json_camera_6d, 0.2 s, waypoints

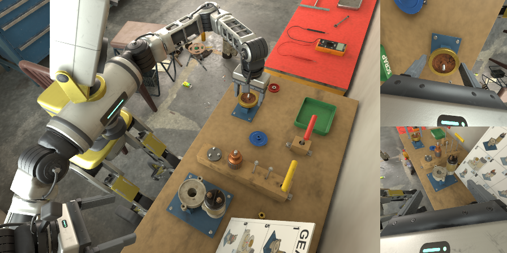R -154 198 513, 78 -3 62, 57 45 -69, 110. L 210 -105 857, 11 56 82, -82 -41 39, 80. Base. Camera 731, -11 -56 -82
{"right": {"position": [-0.154, 0.198, 0.513], "rotation": [0.259, -0.890, -0.374, 0.566, 0.454, -0.688], "gripper": 0.110}, "left": {"position": [0.210, -0.105, 0.857], "rotation": [-0.558, 0.719, -0.414, -0.822, -0.412, 0.393], "gripper": 0.080}, "base": [0.000, 0.000, 0.000]}

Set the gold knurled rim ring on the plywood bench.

{"right": {"position": [-0.154, 0.198, 0.513], "rotation": [0.260, -0.890, -0.374, 0.566, 0.454, -0.688], "gripper": 0.110}, "left": {"position": [0.210, -0.105, 0.857], "rotation": [-0.862, 0.467, -0.200, -0.495, -0.685, 0.535], "gripper": 0.080}, "base": [0.000, 0.000, 0.000]}
